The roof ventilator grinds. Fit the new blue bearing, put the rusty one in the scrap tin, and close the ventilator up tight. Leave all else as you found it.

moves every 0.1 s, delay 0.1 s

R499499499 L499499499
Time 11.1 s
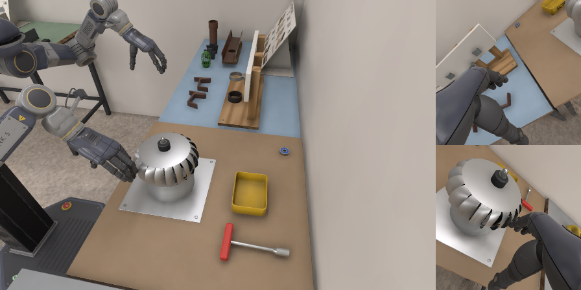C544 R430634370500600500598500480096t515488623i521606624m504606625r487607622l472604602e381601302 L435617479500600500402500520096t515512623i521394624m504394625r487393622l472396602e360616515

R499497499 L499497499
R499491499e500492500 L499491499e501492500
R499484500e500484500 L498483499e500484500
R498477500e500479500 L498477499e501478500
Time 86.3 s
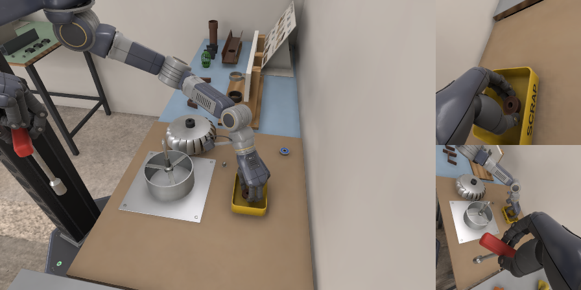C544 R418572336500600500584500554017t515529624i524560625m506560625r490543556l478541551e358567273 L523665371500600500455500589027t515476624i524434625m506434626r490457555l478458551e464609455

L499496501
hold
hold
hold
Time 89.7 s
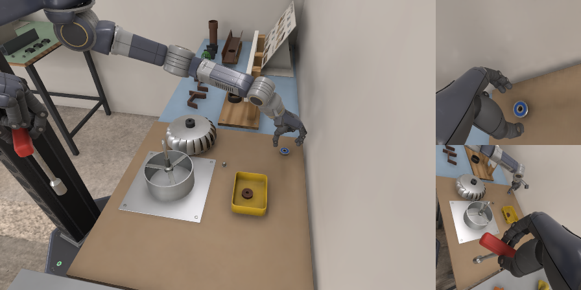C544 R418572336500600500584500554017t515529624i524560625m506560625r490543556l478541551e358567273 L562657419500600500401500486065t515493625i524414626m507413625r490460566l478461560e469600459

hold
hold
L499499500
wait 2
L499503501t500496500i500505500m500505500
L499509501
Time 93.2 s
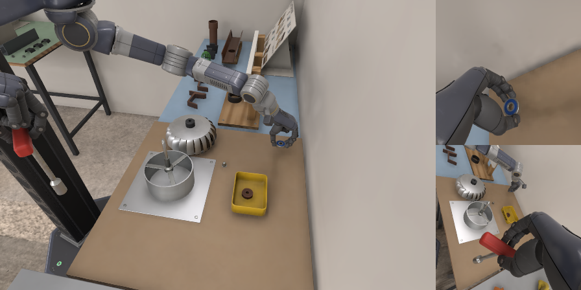C544 R418572336500600500584500554017t516529624i524560625m506560625r490543556l478541551e358567273 L553652416500600500400500504028t514478624i524437626m506435625r490459557l478459552e463603469

L455472484500519501500t503475493i498513496m500511495r499499499e488500524
L454474483500518501500e489499520
L454475484500518501500r500499499e489499517
L453476484500518501500e490499515
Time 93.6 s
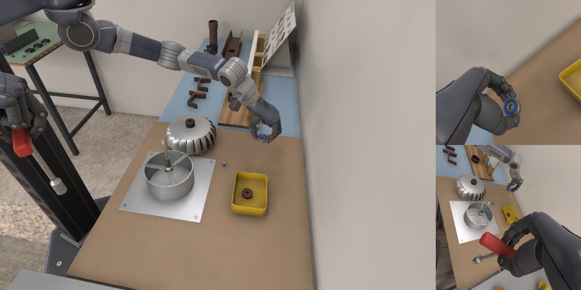C544 R418572336500600500584500554017t516529624i524560625m506560625r490543556l478541551e358567273 L533640409501600500405500531027t514478624i524437626m506435625r490458556l478459551e458603479

L453476483500518501500e493498512
L453476483500518501500e495496510
L453476483500518501500e497495509
L453477483500518500500e499494507
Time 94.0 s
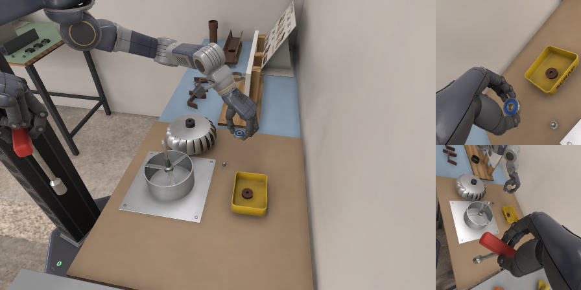C544 R418572336500600500584500554017t516529624i524560625m506560625r490543556l478541551e358567273 L513630402500600500417500555027t514478624i524437626m506435625r490457556l478459551e455602484

L453477483500518501500e502493504
Rt502525490 L453476484499518501500e503492502
L453476483499518501500
L452478483500519501500
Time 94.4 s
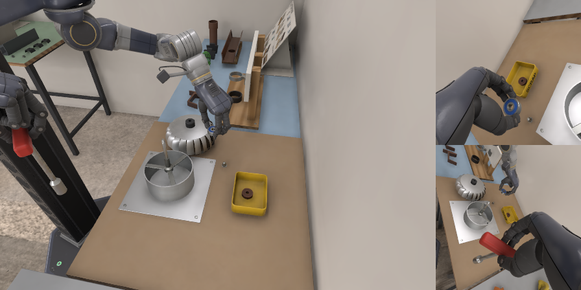C544 R418572336500600500584500554016t515529624i524560625m506560625r490543556l478541551e358567273 L493620396500600500435500576027t514478624i524437626m506435625r490457556l478459551e456599485

L452480483500520500500
L453483483500520500500
L456488484500520501500e511492491
L465497488500518501500
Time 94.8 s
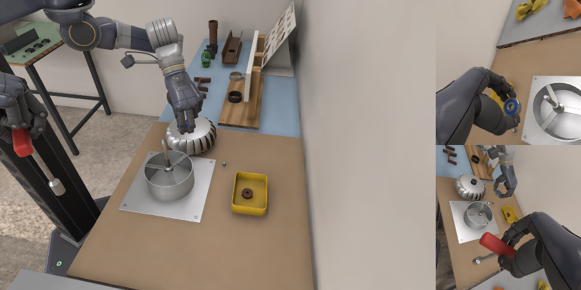C544 R418572336500600500584500554016t515529624i524560625m506560625r490543556l478541551e358567273 L472612388501600500460500592027t514478624i524437626m506435625r490457556l478459551e460595482

L475505492500515501500
L487510496499509501500
L495512499499504500500
hold
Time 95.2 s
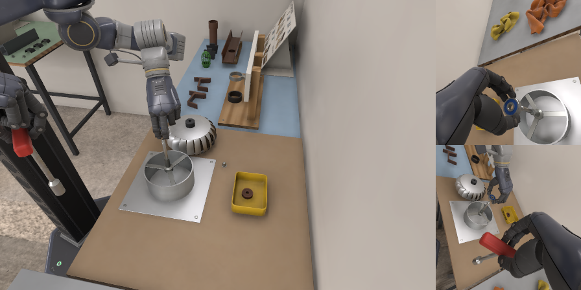C544 R418572336500600500584500554016t515529624i524560625m506560625r490543556l478541551e358567273 L463615385500600500477500597027t514478624i524437626m506435625r490457556l478459551e459599481

L499502500
hold
hold
hold
